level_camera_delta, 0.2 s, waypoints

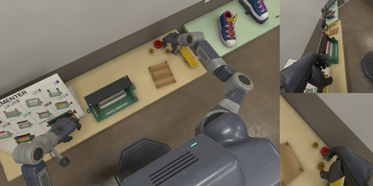R 194 1024 618, 0 100 0, -71 0 71, 37, tips 15 21 124, 23 73 125, 6 73 125, -10 40 66, -21 39 60. L -261 868 107, 0 100 0, -50 0 -87, 34, tips 15 -22 125, 21 -71 126, 4 -71 126, -12 -72 122, -27 -74 109. Base. Camera 1908, 2 95 32, 100 -2 0

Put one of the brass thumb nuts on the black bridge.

R499513501500500500499t500501500i500500500m500500500r500500499l501500500 L500500500500500500500t500500500i500500500m500500500r500500500l500500500 B500500500
